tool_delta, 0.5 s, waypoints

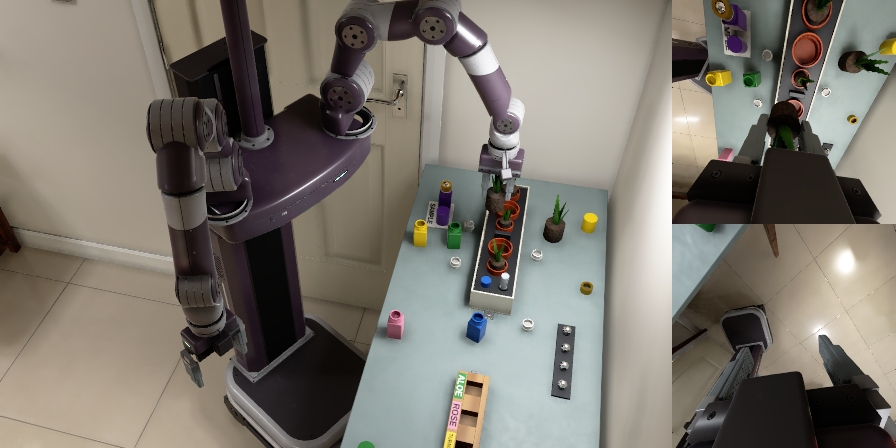R -278 1156 789, 0 100 0, -72 0 -70, 94. L 327 1185 1271, 0 100 1, 96 0 -28, 44. Base. Camera 2210, -3 71 71, 100 5 0

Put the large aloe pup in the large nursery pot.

R500499500 L462529562499499501498 B500500500
